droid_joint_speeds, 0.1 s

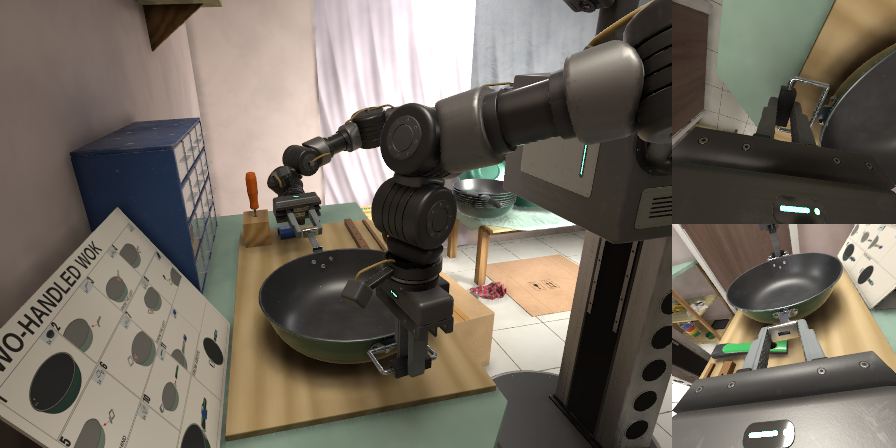R joints 82 34 -99 61 -29 66 -132, 623 -151 118, -17 94 -29, 98 18 0, 38. L joints 114 35 -124 100 -68 16 -18, 541 306 104, 0 0 -100, 18 -98 0, 19. Torso joints 598. Base. Camera 699 729 475, -15 -92 -36, -98 18 -5

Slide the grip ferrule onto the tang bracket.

[-0.01, -0.02, 0.00, -0.02, 0.01, 0.00, 0.00, 0.74, 0.00, 0.00, 0.00, 0.00, 0.00, 0.00, 0.00, 1.00, 0.000, 0.000, 0.000, 0.00]
